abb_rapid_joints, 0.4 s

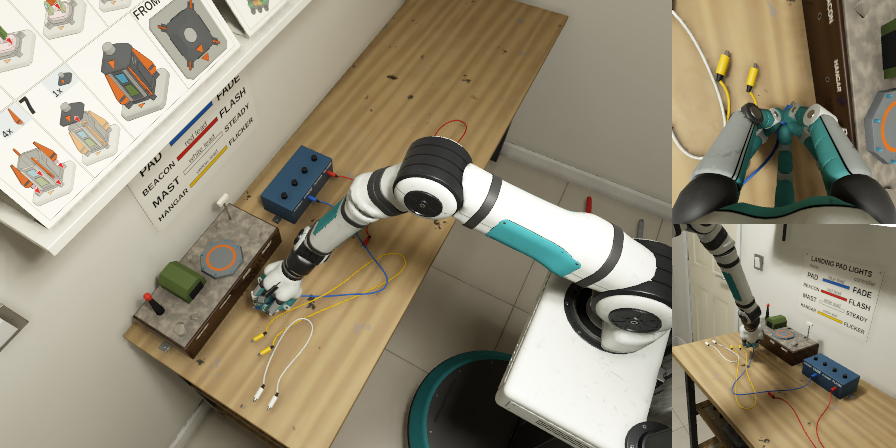R joints -9 65 87 90 21 -16, 708 197 56, 37 43 -82, 55 -82 -18, 8, tips 0 -12 146, 10 -4 145, 7 9 146, -6 12 146, -12 -6 146. Torso joints 873. Base. Camera 265 502 1190, 31 -44 -84, -85 -52 -4
MoveAbsJ [-9.1,65.0,87.1,90.1,21.3,-16.4], vmax, fine, tool0;
g_MoveTo 8.3;
Set_thumb [0.0,-11.7,145.7];
Set_index [10.5,-3.5,145.4];
Set_middle [7.1,9.3,145.5];
Set_ring [-6.0,11.7,145.8];
Set_little [-11.7,-6.3,145.7];
Set_torso [872.9];
Set_base [0.0,0.0,0.0];

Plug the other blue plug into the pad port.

MoveAbsJ [-9.4,64.4,87.6,90.2,20.1,-15.3], vmax, fine, tool0;
g_MoveTo 0.0;
Set_thumb [0.0,-9.7,144.7];
Set_index [7.9,-2.6,143.8];
Set_middle [5.2,6.9,143.9];
Set_ring [-5.2,6.9,143.5];
Set_little [-8.7,-3.0,144.0];
